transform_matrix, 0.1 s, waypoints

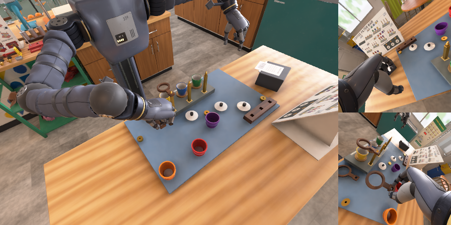R 593 -144 177, 2 1 -100, 6 100 1, 9, tips 15 29 124, 16 61 125, 7 45 63, -10 43 56, -22 42 51. L 470 360 195, 0 0 -100, -100 0 0, 41, tips 15 -8 124, 15 -85 126, 7 -44 74, -10 -41 66, -21 -39 59. Base. Camera 860 -269 589, -54 32 -78, 61 78 -10
right matrix: -0.998 0.056 0.017 0.593 0.056 0.998 0.009 -0.144 -0.016 0.010 -1.000 0.177; gripper: 0.009; thumb: 0.015 0.029 0.124; index: 0.016 0.061 0.125; middle: 0.007 0.045 0.063; ring: -0.010 0.043 0.056; little: -0.022 0.042 0.051
left matrix: 0.002 -1.000 0.000 0.470 -1.000 -0.002 -0.001 0.360 0.001 0.000 -1.000 0.195; gripper: 0.041; thumb: 0.015 -0.008 0.124; index: 0.015 -0.085 0.126; middle: 0.007 -0.044 0.074; ring: -0.010 -0.041 0.066; little: -0.021 -0.039 0.059
base: 0.000 0.000 0.000

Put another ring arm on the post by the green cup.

right matrix: -0.999 0.045 -0.003 0.571 0.045 0.999 0.017 -0.077 0.004 0.017 -1.000 0.199; gripper: 0.000; thumb: 0.016 0.043 0.120; index: 0.017 0.049 0.121; little: -0.021 0.041 0.051
left thumb: 0.015 -0.009 0.124; middle: 0.007 -0.044 0.073; ring: -0.010 -0.041 0.065
